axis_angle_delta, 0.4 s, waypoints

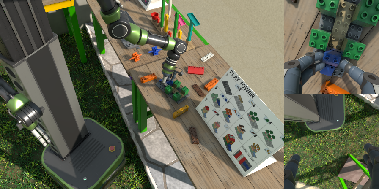R 72 -222 884, 0 0 -100, 100 0 0, 126, tips 0 -75 146, 12 74 147, -12 74 147. L 351 465 805, 1 6 -100, -3 -100 -6, 25, tips 0 21 145, 12 -22 146, -12 -20 146. Base. Camera 823 -418 1942, -37 50 -79, 80 60 0

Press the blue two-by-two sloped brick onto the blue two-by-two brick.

right position: 0.0 0.0 0.0; rotation: -0.90 0.44 -0.01 0.1; index: 0.0 0.0 0.0; middle: 0.0 0.0 0.0
left position: -0.3 -0.3 -1.3; rotation: -0.75 0.63 -0.19 0.2; gripper: 1.0; thumb: 0.0 -1.7 -0.7; index: 0.0 1.4 -0.4; middle: 0.0 1.1 -0.4
base: 0.0 0.0 0.0
